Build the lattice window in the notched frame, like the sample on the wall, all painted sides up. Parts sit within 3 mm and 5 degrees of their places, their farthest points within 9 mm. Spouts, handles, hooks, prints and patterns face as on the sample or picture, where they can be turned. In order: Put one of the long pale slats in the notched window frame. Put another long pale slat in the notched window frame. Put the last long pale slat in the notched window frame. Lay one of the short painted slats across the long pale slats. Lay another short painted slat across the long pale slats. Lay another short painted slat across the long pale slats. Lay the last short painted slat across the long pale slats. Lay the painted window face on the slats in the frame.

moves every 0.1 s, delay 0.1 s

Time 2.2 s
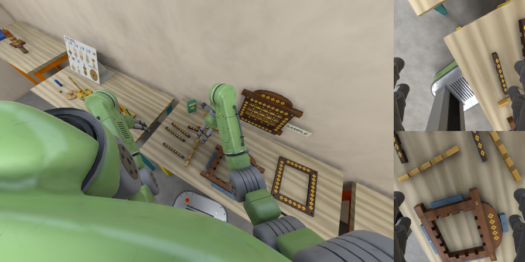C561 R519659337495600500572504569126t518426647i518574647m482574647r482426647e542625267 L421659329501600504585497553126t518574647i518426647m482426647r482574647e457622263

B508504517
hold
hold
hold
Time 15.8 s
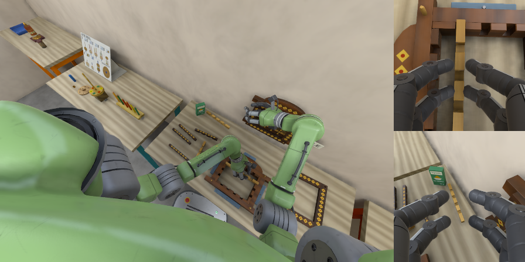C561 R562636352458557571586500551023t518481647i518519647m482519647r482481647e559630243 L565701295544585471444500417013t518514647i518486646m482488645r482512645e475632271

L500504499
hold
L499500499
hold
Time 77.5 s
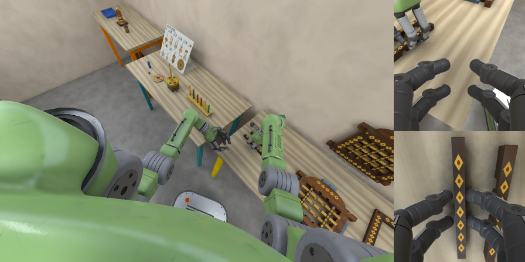C561 R588706342498600503584500555013t519486647i518515647m482515646r482485647e566625269 L539685329575557466459500409023t518520647i518481646m482481646r482519647e467626281

Rt500500499i500499499m500495500r500505500
Rt500507497i500490496m500492497r500508497
Rt500519490i500473486m500476487r500524487
Rt500529484i500461475m500463476r500537475
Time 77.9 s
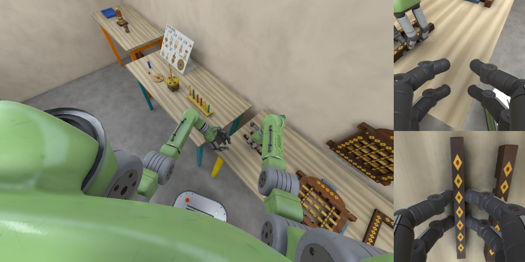C561 R588706342498600503584500555008t519488647i518512647m482513647r482488647e566625269 L540685329575557466459500409023t518520647i518481646m482481646r482519647e467626281

Rt500531481i500458470m500460472r500540471
Rr500539472
Ri500458470r500539473
Rt500529482
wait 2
R500484499
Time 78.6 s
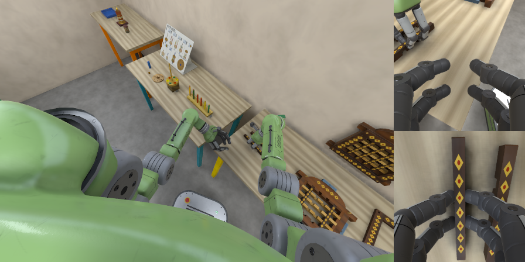C561 R588706342498600503584500555006t519490646i518512647m482512646r482490646e566625268 L539685329575557466459500409023t518520647i518481646m482481646r482519647e467626281

R500468498
R505457491500504500500
R512458481500509500500
R520469470500514500500
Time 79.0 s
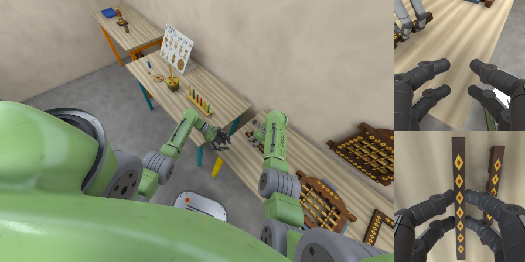C561 R588696341498600503584500554006t519490646i518512647m482512646r482490646e565623266 L539685329575557466459500409023t518520647i518481646m482481646r482519647e467626281

R526484463499518500500
R529495458499521500500
R529499458499521500500
R528501458499521500500
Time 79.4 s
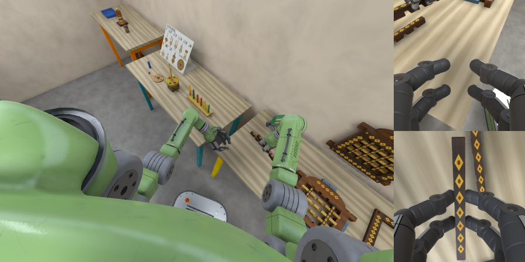C561 R598688328499600504595500532006t519490646i518512647m482512646r482490646e566622255 L539685329575557466459500409023t518520647i518481646m482481646r482519647e467626281

R528501459500520500500
R528500459500520499500
R528500459499520499500
R529501458499521499500e500503485
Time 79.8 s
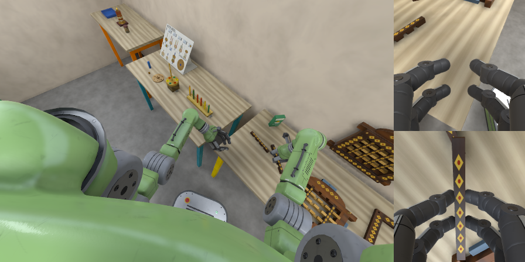C561 R612688309500600504600500500006t519490646i518512647m482512646r482490646e566623244 L539685329575557466459500409023t518520647i518481646m482481646r482519647e467626281

R529501459499521500500e500504486
R528501459500521500500
R528500459500520499500
R528500458499520499500
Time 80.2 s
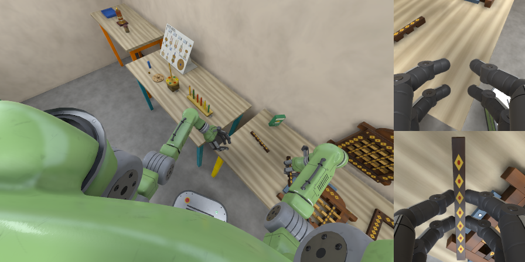C561 R623688295501600504597500474006t519490646i518512647m482512646r482490646e566624240 L539684329575557466459500409023t518520647i518481646m482481646r482519647e467626281

R528500459499520499500
R528500459499521499500
R528501459499521499500
R528504460499520500500
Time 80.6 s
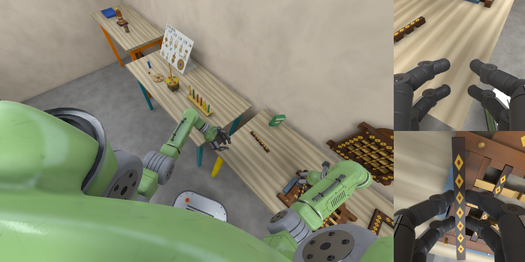C561 R635689278502600503585500448006t519490646i518512647m482512646r482490646e567624236 L539684329575557466459500409023t518520647i518481646m482481646r482519647e467626281

R526508461499519500500
R520516469500515499500
R514521478500510499500
R506516489499505499500
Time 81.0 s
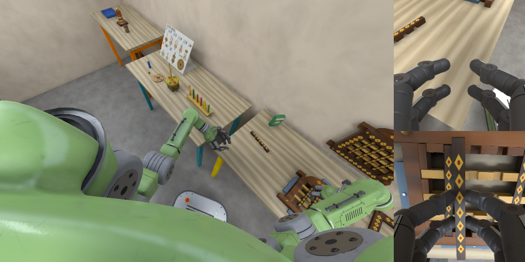C561 R646694263503600502567500426006t519490646i518512647m482512646r482490646e573625234 L539684329575557466459500409023t518520647i518481646m482481646r482519647e467626281

hold
hold
hold
R499499500
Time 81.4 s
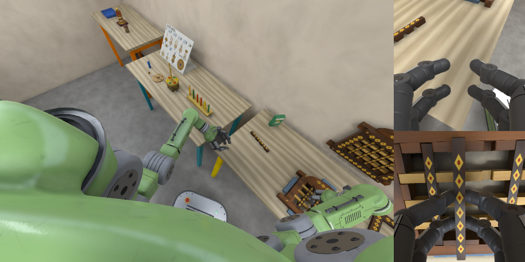C561 R647697261503600501565499424006t519490646i518512647m482512646r482490646e573625234 L539684329575557466459500409023t518520647i518481646m482481646r482519647e467626281

hold
R499501499501500499500
R499502498503500497500
R498503498503500497500
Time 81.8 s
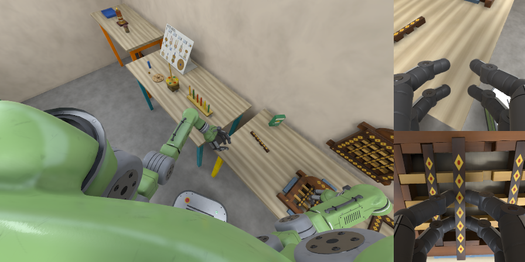C561 R647697261504600502565499424006t519490646i518512647m482512646r482490646e573625234 L539684329575557466459500409023t518520647i518481646m482481646r482519647e467626281

R499502498
R499503499501500499500
R500503500
R499503499501500499500
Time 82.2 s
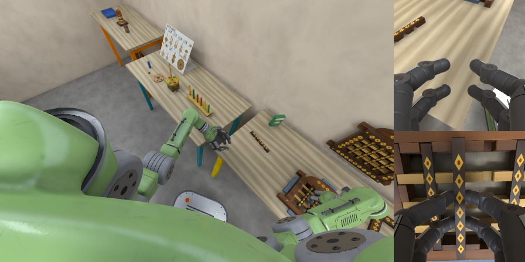C561 R647699261507600505565499424006t519490646i518512647m482512646r482490646e571626233 L540684329575557466459500409023t518520647i518481646m482481646r482519647e467626281

R498503499
R498503499
R499502499
R499502499499500501500
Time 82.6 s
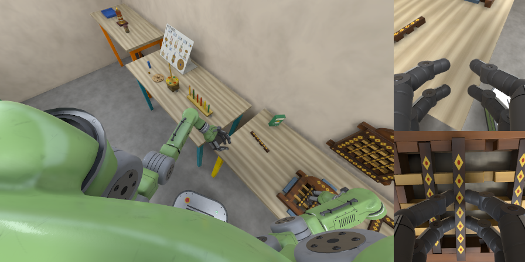C561 R647700260507600505565499424006t519490646i518512647m482512646r482490646e570627233 L539684329575557466459500409023t518520647i518481646m482481646r482519647e467626281

R499502500498500502500
R500502501
R500503500499500501500
R500502500
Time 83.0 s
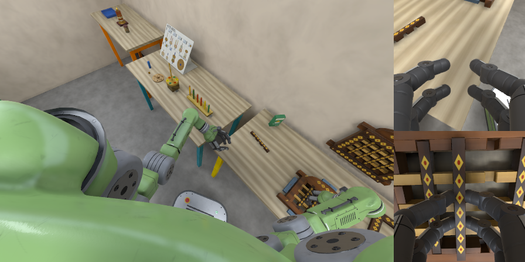C561 R647701261505600503565499424006t519490646i518512647m482512646r482490646e572627234 L539684329575557466459500409023t518520647i518481646m482481646r482519647e467626281

hold
Rt499528483i500457469
hold
R499500499
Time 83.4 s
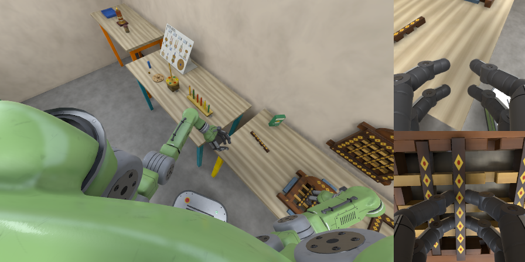C561 R647701261505600502565499424006t518490646i518512646m482512646r482490646e572627234 L540684329575557466459500409023t518520647i518481646m482481646r482519647e467626281

R499501499e501496500 Le501495502
R499505499
R499508500
R499510499
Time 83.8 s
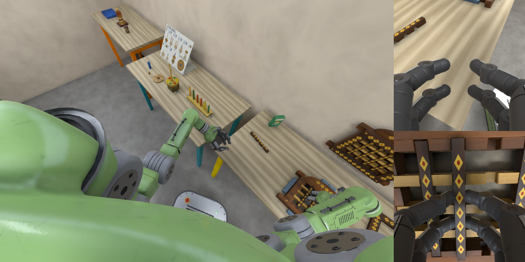C561 R648704261505600502565499424006t518490646i518512647m482512645r482490645e573627234 L540686329575557466459500409023t518520647i518481646m482481646r482519647e467626282

R499510499
R499513499t500529483r500538475
R499511500
R498513500t500530482i500458471r500539473
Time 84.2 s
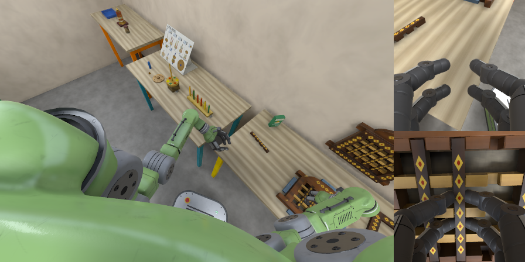C561 R648706261505600503565499424006t518490646i518512646m482512645r482490645e574628234 L540686330575557466459500409023t518520647i518481646m482481646r482519647e468626282

R498515499
R498515499
R498513499
R498510499
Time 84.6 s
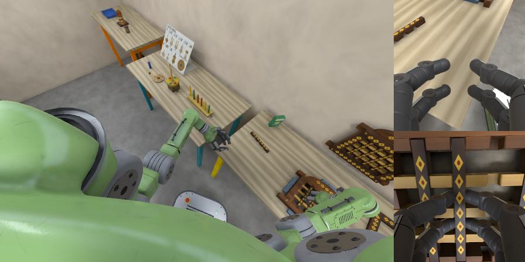C561 R649706261505600504565500424006t518490646i518512646m482512645r482490645e576628235 L540686330575557466459500409023t518520647i518481646m482481646r482519647e469626282

R498506499
R498503499
R498501499
hold
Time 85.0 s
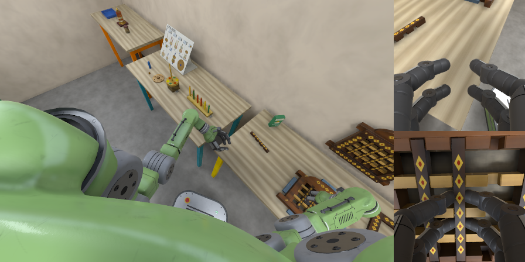C561 R648705261504600503565499424006t518490646i518512646m482512645r482490645e574627234 L540686329575557466459500409023t518520647i518481646m482481646r482519647e467626282

hold
Rt500523487i500466480m500469482r500531481
Rt500508496i500487495m500488495r500512495
Rt500499500i500500501m500500501r500499500
Rt500499500i500501500m500501500r500499500
Rt500499500i500501500m500501500r500499500
Rt500499499i500502499m500502499r500498499
Rt500495500i500506499m500505500r500494500
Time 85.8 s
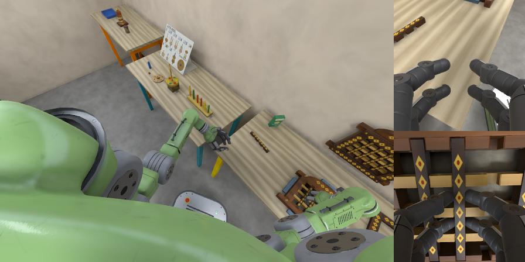C561 R648705261505600503565499424011t518487647i518514647m482514646r482488646e573628234 L540686329575557466459500409023t518520647i518481646m482481646r482519647e467626282

Rt500493500i500506499m500506500r500492500
Rt500495500i500504500m500504500r500491501
Rt500498500m500502500r500491501
R498501500500500500500r500491502
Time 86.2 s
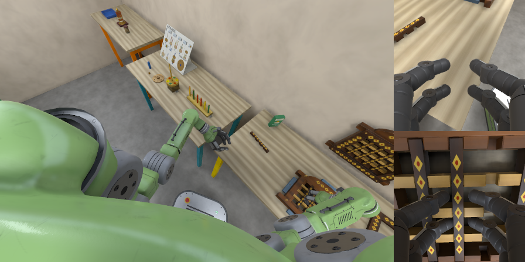C561 R648706261505600503565499424023t518481646i518519646m482519646r482485645e573628234 L539686329575557466459500409023t518520647i518481646m482481646r482519647e467626282

Rr500492502
R498498500
R497487500
R497473502500499500500r500493502
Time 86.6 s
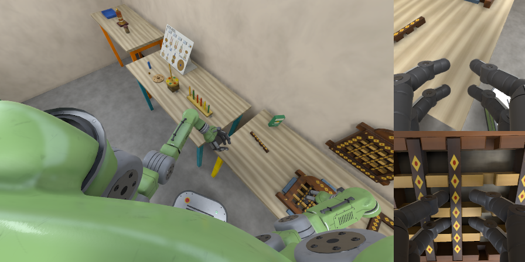C561 R647704260504600503566499424023t518480646i518520647m482519646r482478647e572627234 L539686329575557466459500409023t518520647i518481646m482481646r482519647e467626282

R494463510500495500500r500499501
R488463521500491500500r500504500
R482474532500486500500r500505499
R479486539500482500500
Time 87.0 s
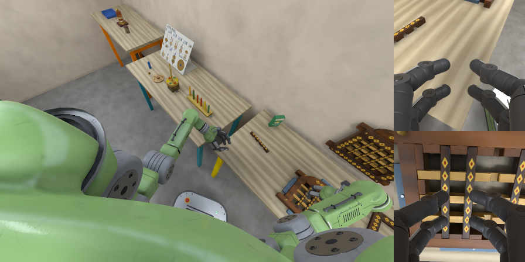C561 R644691266505600503572499430023t518480646i518520647m482519646r482478647e571624234 L540686329575557466459500409023t518520647i518481646m482481646r482519647e467626282

R477495543500480501500
R477499543500480501500r500501500
R477500543500480501500
R476501542500481501500
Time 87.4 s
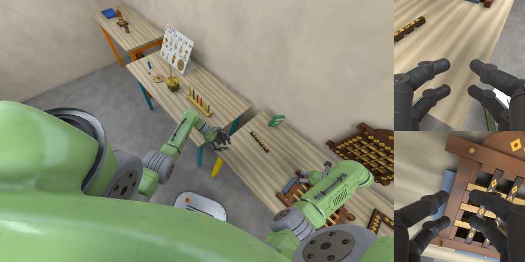C561 R634690285503600503590499456023t518480646i518520647m482519646r482480647e569623239 L539686329575557466459500409023t518520647i518481646m482481646r482519647e467626282

R476501542500481500500
R477501542501481500500
R477500543501480500500
R477500543501480501500
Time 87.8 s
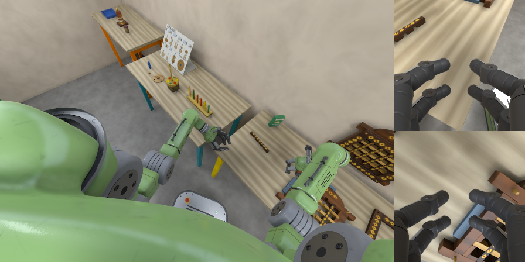C561 R625690301502600504598499478023t518480646i518520647m482519646r482480647e569623243 L540686329575557466459500409023t518520647i518481646m482481646r482519647e467626282

R476500543500480501500
R477500543500481500500
R477500542500481500500
R477501542501480500500e503500526 Le500499501
